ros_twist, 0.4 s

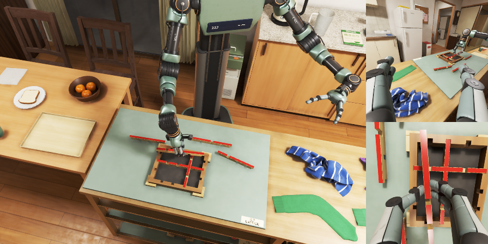R 583 -315 89, 11 24 -96, 95 -30 3, 5, tips 0 -11 145, 12 11 147, -12 12 146. L 590 347 282, 52 -85 -11, -85 -52 1, 126, tips 0 75 145, 12 -74 147, -12 -74 147. Base. Camera 1304 -434 1290, -60 10 -80, 17 99 0

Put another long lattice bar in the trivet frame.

right_twist: {linear: {x: 0.015, y: 0.015, z: -0.053}, angular: {x: 0.00, y: 0.01, z: -0.18}}
right_gripper: {position: 0.000}
right_thumb: {thumb_x: 0.000, thumb_y: -0.014, thumb_z: 0.010}
right_index: {index_x: 0.000, index_y: 0.007, index_z: 0.006}
right_middle: {middle_x: 0.000, middle_y: 0.010, middle_z: 0.007}
left_twist: {linear: {x: 0.000, y: 0.000, z: 0.000}, angular: {x: 0.00, y: 0.00, z: 0.00}}
left_gripper: {position: 0.126}
left_thumb: {thumb_x: 0.000, thumb_y: 0.000, thumb_z: 0.000}
left_index: {index_x: 0.000, index_y: 0.000, index_z: 0.000}
left_middle: {middle_x: 0.000, middle_y: 0.000, middle_z: 0.000}
cmd_vel: {linear: {x: 0.000, y: 0.000}, angular: {z: 0.000}}
